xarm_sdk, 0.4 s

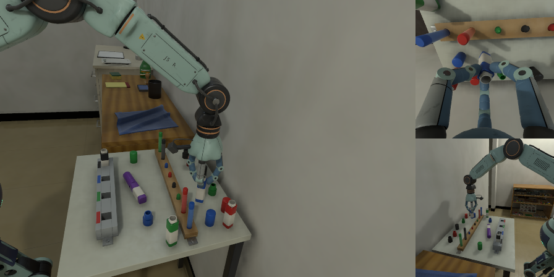R 598 -110 101, 1 -1 -100, 53 85 0, 19, tips 0 -15 145, 17 8 146, -17 9 146. Base. Camera 375 -611 519, 36 81 -46, 93 -35 11
arm.set_servo_cartesian([597.7, -109.6, 100.8, -179.9, 0.5, 147.9])
arm.set_gripper_position(114)
arm.move_thumb(0.0, -14.9, 144.6)
arm.move_index(16.8, 8.4, 145.8)
arm.move_middle(-16.7, 9.0, 146.1)
base.move(0.0, 0.0, 0.0)

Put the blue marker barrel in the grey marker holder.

arm.set_servo_cartesian([529.6, -69.9, 148.0, -179.8, 0.6, 157.5])
arm.set_gripper_position(28)
arm.move_thumb(0.0, 5.5, 132.0)
arm.move_index(-13.5, -7.7, 124.1)
arm.move_middle(14.3, -7.4, 124.1)
base.move(-0.1, 0.2, 0.0)
